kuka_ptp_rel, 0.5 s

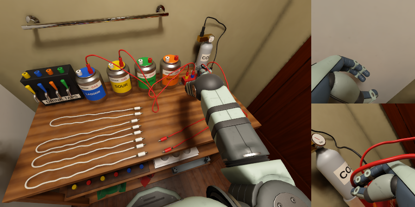R joints 100 8 -13 61 38 33 126, 710 -489 114, 99 -10 -9, -10 -100 -1, 0, tips 13 30 105, 22 40 105, 7 45 106, -8 34 53. L joints 156 36 -11 121 37 42 92, 504 502 175, 91 7 -41, 15 -97 18, 27, tips 13 -20 104, 20 -59 105, 5 -59 106, -8 -34 55. Torso joints 595. Base. Head -16 50. Camera 128 -21 583, 61 -18 -77, -28 -96 0

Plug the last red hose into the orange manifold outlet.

R: PTP_REL {A1 -3.47, A2 -0.73, A3 -1.02, A4 -3.49, A5 0.31, A6 -1.59, A7 1.60}
R: SET_thumb({thumb_x -2.2, thumb_y -11.7, thumb_z 7.8})
R: SET_index({index_x 1.7, index_y 4.0, index_z 3.0})
R: SET_middle({middle_x 1.1, middle_y 4.9, middle_z 3.3})
R: SET_ring({ring_x 0.0, ring_y 0.1, ring_z -3.7})
L: PTP_REL {A1 -0.25, A2 -0.23, A3 0.37, A4 -0.23, A5 0.31, A6 -0.31, A7 0.24}
L: GRIP(27.0)
SET_torso({t1 -1.0})
